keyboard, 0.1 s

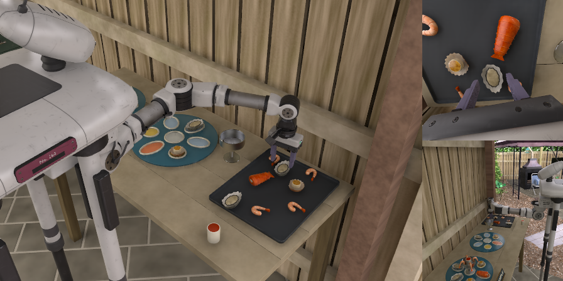R 250 987 1212, 0 100 1, -85 -1 53, 59. Base. Camera 1051, 0 60 80, 100 0 0

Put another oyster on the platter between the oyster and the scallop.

> f1
